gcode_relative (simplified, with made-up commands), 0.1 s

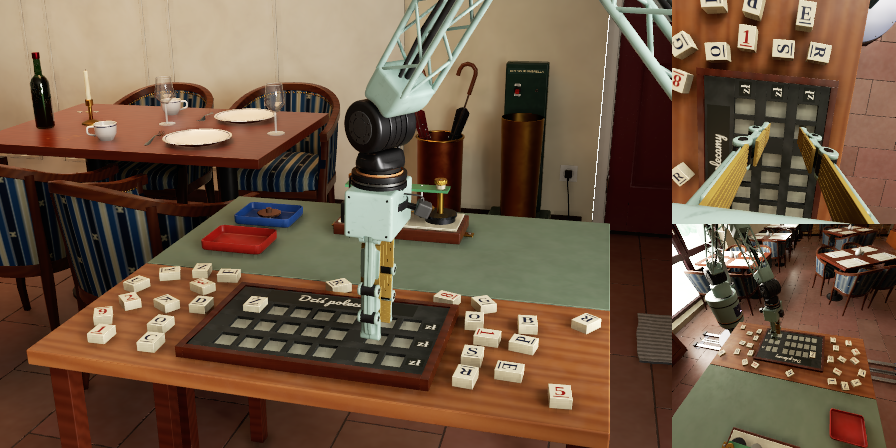R 683 -395 71, 3 -1 -100, 4 100 -1, 56. Base. Camera 351 854 690, 29 -90 -33, -95 -30 -2

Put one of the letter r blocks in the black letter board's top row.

G91 G1 X-26.9 Y9.3 Z-0.1 A0.0 B0.0 C-0.6 S55.9
